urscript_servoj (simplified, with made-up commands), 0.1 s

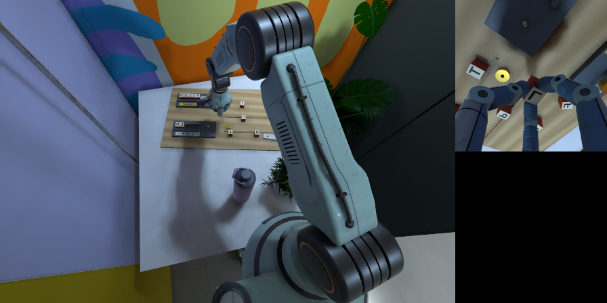R joints -11 53 83 -2 36 19, 582 112 841, 7 1 -100, 99 -12 6, 17, tips 0 -10 145, 16 9 146, -19 10 146. Torso joints 313. Base. Head -12 63. Camera 31 197 1545, 44 -9 -89, -21 -98 0
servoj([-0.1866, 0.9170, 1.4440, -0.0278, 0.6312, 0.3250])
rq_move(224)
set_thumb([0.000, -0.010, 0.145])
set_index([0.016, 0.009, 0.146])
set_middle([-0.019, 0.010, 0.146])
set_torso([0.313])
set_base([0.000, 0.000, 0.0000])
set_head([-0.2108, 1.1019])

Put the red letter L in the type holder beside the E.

servoj([-0.2579, 0.9230, 1.4349, -0.0428, 0.6197, -0.0289])
rq_move(250)
set_thumb([0.000, -0.003, 0.141])
set_index([0.004, 0.002, 0.140])
set_middle([-0.007, 0.004, 0.140])
